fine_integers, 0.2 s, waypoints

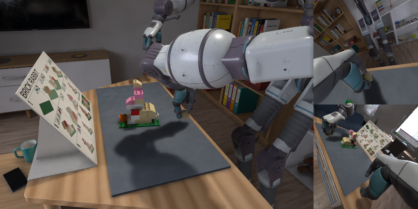R 510 -437 180, 0 0 -100, 85 52 0, 25, tips 21 27 153, 22 89 155, 9 54 92. L 536 31 70, -4 -1 -100, 91 42 -4, 12, tips 21 -35 153, 23 -81 155, 9 -55 79. Camera 864 662 471, -29 -84 -47, -95 32 1
50960,-43658,17981,-15317,-27414,-34,2473,2090,2679,15280,2198,8941,15460,869,5443,9242,53593,3078,6958,-16802,-26263,469,1238,2120,-3547,15292,2296,-8126,15469,858,-5523,7865

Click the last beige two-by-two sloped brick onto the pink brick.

51010,-43652,17966,-15315,-27413,-31,2433,2100,2677,15282,2192,8891,15454,861,5504,9186,57356,1870,10558,-13858,-27966,506,0,2317,-5642,14713,2594,-6054,14862,858,-5545,7854
